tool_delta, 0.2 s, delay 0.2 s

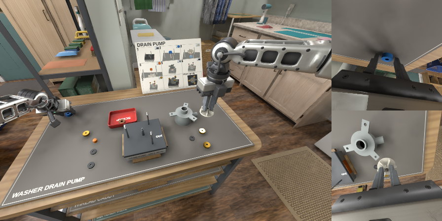R 167 324 382, 0 100 0, 97 0 25, 17. L -496 439 471, -16 83 54, -96 0 -28, 42. Base. Camera 467, 0 67 74, 100 0 0

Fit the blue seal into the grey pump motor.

R500500500500500500495 L498500497500500500480 B500500500
